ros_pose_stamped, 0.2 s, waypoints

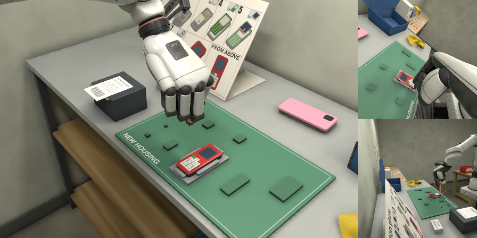R 605 -12 127, 1 0 -100, -17 -99 -1, 0, tips 30 63 114, 25 69 177, 9 62 106, -15 57 94, -32 55 85. Camera 104 -418 602, 61 53 -60, 65 -76 -1
pose: {position: {x: 0.6046, y: -0.0125, z: 0.1274}, orientation: {x: -0.996, y: 0.084, z: -0.003, w: 0.003}}
gripper: {position: 0.0000}
thumb: {thumb_x: 0.0300, thumb_y: 0.0625, thumb_z: 0.1139}
index: {index_x: 0.0246, index_y: 0.0685, index_z: 0.1771}
middle: {middle_x: 0.0086, middle_y: 0.0619, middle_z: 0.1058}
ring: {ring_x: -0.0146, ring_y: 0.0569, ring_z: 0.0938}
little: {little_x: -0.0319, little_y: 0.0548, little_z: 0.0852}

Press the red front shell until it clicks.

pose: {position: {x: 0.6076, y: 0.0085, z: 0.1498}, orientation: {x: -0.996, y: 0.084, z: -0.001, w: 0.003}}
thumb: {thumb_x: 0.0303, thumb_y: 0.0621, thumb_z: 0.1145}
index: {index_x: 0.0247, index_y: 0.0676, index_z: 0.1770}
middle: {middle_x: 0.0086, middle_y: 0.0619, middle_z: 0.1057}
ring: {ring_x: -0.0146, ring_y: 0.0569, ring_z: 0.0937}
little: {little_x: -0.0319, little_y: 0.0548, little_z: 0.0851}
